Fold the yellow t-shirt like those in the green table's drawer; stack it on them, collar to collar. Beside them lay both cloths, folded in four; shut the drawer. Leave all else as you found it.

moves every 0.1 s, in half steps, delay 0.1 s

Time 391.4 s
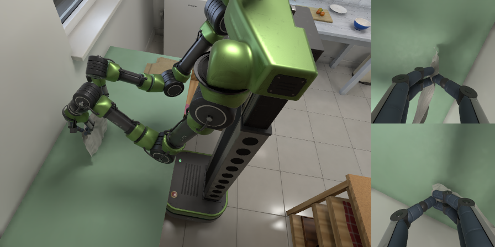C555 R419708430499600500549500413000t500497641i512507645m488506644e502690438 L412707375500600500400500495000t500506642i512494645m488494645e499697354

hold
hold
R513498500 L512500497499500502500
R525500497 L524500495499500504500
R543500493500498500500 L542502492500500507500
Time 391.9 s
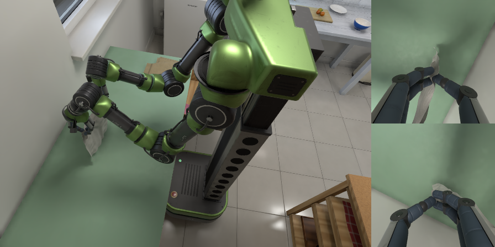C555 R420708430499600500549500413000t500497641i512507645m488506644e503691438 L412707375499600500400499495000t500506642i512494645m488494645e501697354

R556502490 L556502490500500510500
R566502490 L565504487500500510500
R569504490500498500500 L568504487500500510500
R569508490500496500500 L567510488498500509500
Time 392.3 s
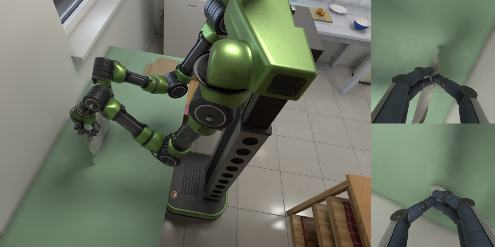C555 R428708428499600500550500413000t500497641i512507645m488506644e510694439 L420707374494600500400494495000t500506642i512494645m488494645e511701351

R566514490 L563514490500500507500
R565520492500494500500 L562520492500500507500
R565524492 L562526492
R565528492501494498500 L560530491499502504500
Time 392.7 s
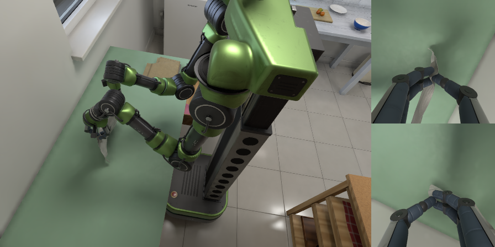C555 R438711426499600500552501415000t500497641i512507645m488506644e519698440 L430710372490599499401490495000t500506642i512494645m488494645e522703347

R565532492 L560534491499502504500
R563536493501494498500 L557536491499502504500
R560536494500494500500 L559538492
R560538494500494500500 L559540492500502503500
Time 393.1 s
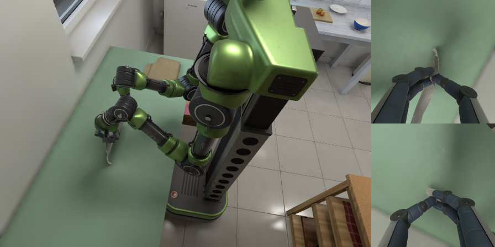C555 R448716425499600500554501416000t500497641i512507645m488506644e528701443 L438715371488599499401488496000t500506642i512494645m488494645e535703342

R559538492500494500500 L556540493500502503500
R558540494 L553542493
R555542494500494500500 L550544493500502500500
R554544496 L549546495500502497500
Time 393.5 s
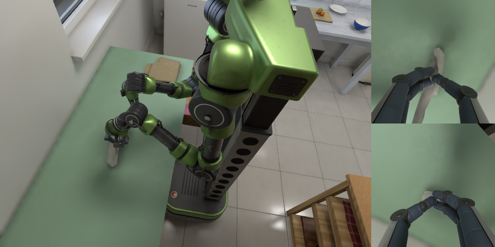C555 R457722424499600500557501418000t500497641i512507645m488506644e537702447 L447722370486599499401486497000t500506642i512494645m488494645e546702337

R551546496 L548546494
R551546496500496500500 L548548494501502496500
R548548497 L548548494501504496500
R548548497 L546550495
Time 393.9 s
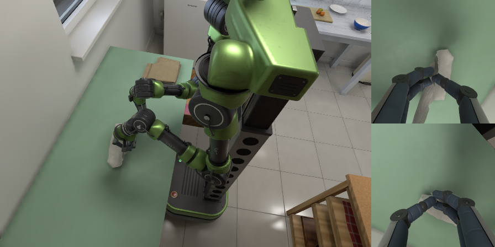C555 R464729423499600500559501419000t500497641i512507645m488506644e545703451 L454729369488599500401488498000t500506642i512494645m488494645e554700333

R548550497500498500500 L546550495499504494500
R547550498 L545552497499502494500
R544552499 L544552496499502492500
R543552500 L542552497499502492500
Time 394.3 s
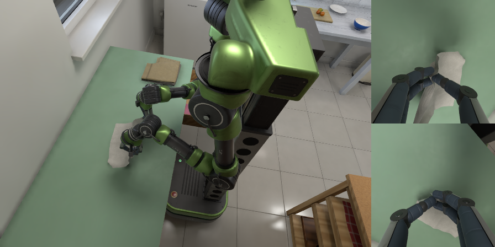C555 R472737422499600501559501420000t500497641i512507645m488506644e552703456 L461737368491600500400491500000t500506642i512494645m488494645e560698329

R541552499 L541552496500502490500
R538550499 L537548498500502490500
R534546498 L532544497500502490500
R527536501 L527536498500502490500
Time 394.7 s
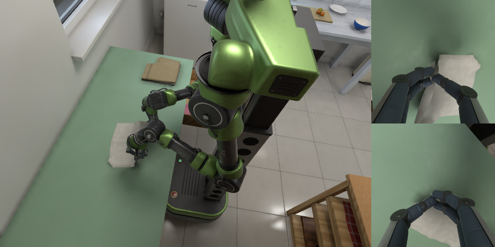C555 R478745422499600501560501420000t500497641i512507645m488506644e557703460 L467745368496600500400496501000t500506642i512494645m488494645e563696326

R520528500 L520528497
L513518500
R507510500
hold
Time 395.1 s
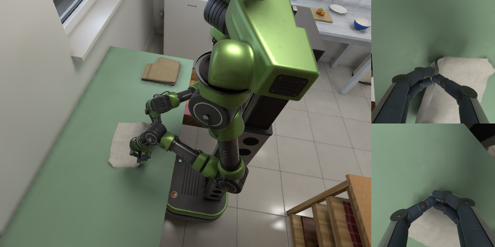C555 R480749422499600500560501420000t500497641i512507645m488506644e558702461 L470749368499600500400499502000t500506642i512494645m488494645e563696326

hold
hold
R506500499500498500500 L507500498
R510500500500494500500 L512500497
R518502499500490500500 L520500497
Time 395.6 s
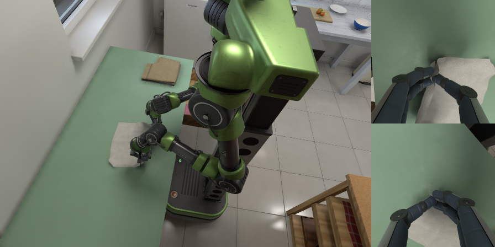C555 R481750421499600500560501420000t500497641i512507645m488506644e559702462 L470750368499600500400499502000t500506642i512494645m488494645e564696326

R526502499500486500500 L525500497
R530504498500482500500 L528500496
R530504498500478500500 L530502498
R531506499500474500500 L531502496
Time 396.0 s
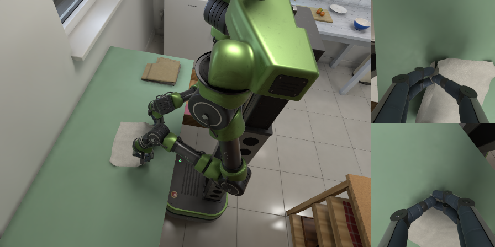C555 R484750421499600500566501425000t500497641i512507645m488506644e561701465 L474750367499600500400499502000t500506642i512494645m488494645e566694323

R531506499500474500500 L531502496
R531506499500474500500 L531500496
R530504498500474500500 L531500496
R531504499500476500500 L530500498
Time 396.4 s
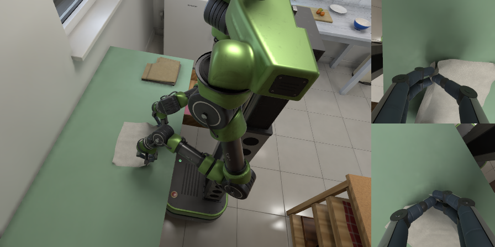C555 R489751420499600500576501434000t500497641i512507645m488506644e565700470 L478750367499600500400499502000t500506642i512494645m488494645e569692319

R530504500500478500500 L531502496
R530504500501484498500 L528502496
R528504499501488498500 L528502496
R527502498 L528502496
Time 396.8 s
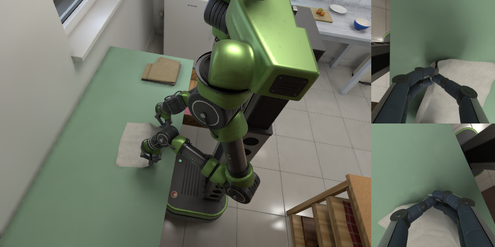C555 R494752420499600500582501443000t500497641i512507645m488506644e567699474 L483750366499600500400499502000t500506642i512494645m488494645e570690314

R526502499 L525500497
R523502500 L521500496
R517502501 L517500498
hold
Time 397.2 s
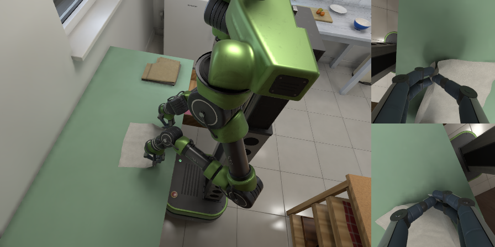C555 R497752420499600500583501445000t500497641i512507645m488506644e567698477 L487750366499600500400499502000t500506642i512494645m488494645e571688311

hold
hold
hold
R504502501498498499500 L504502498500500497500
R509504502 L510506497
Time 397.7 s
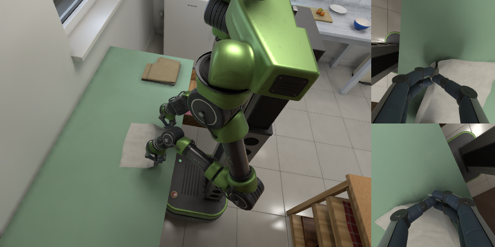C555 R498752420499600500583501445000t500497641i512507645m488506644e567698477 L488750366499600500400499502000t500506642i512494645m488494645e571688310

R514508501498494496500 L515510497499502494500
R519512502498492496500 L518516496499502494500
R522514501498490493500 L521518496499502492500
R522516501498490493500 L521520496499502492500
